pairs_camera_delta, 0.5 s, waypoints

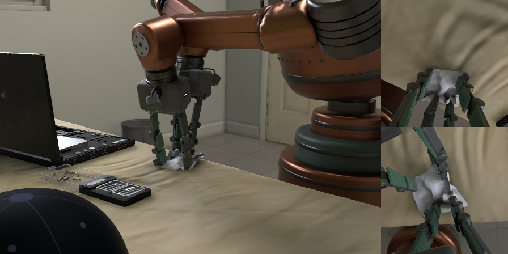R -17 48 1017, -8 99 9, -83 -12 54, 24. L -36 66 952, 12 89 45, -90 -9 42, 52. Camera 815, 0 -98 -22

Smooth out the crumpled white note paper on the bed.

R: position x=+0 y=+7 z=+2 rotation rx=+1.3 ry=+0.2 rz=-1.0 grip=+16 | L: position x=+0 y=+1 z=+0 rotation rx=+0.1 ry=+0.0 rz=-0.2 grip=-1
